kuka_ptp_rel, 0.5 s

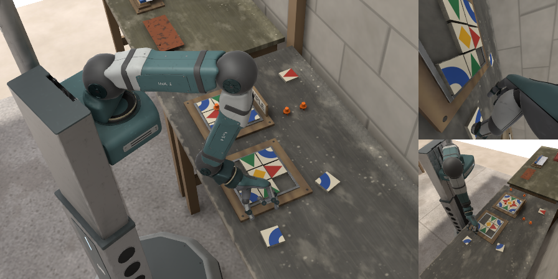R joints 57 73 128 -72 -49, 270 -346 55, -17 -56 -81, 94 -34 4, 44, tips 15 6 124, 15 87 125, 6 44 74. Torso joints 846. Base. Camera -341 -928 1340, 40 53 -75, 74 -67 -7

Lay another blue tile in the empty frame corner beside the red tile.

PTP_REL {A1 3.21, A2 1.81, A3 -5.01, A4 3.11, A5 -3.36}
GRIP(44.2)
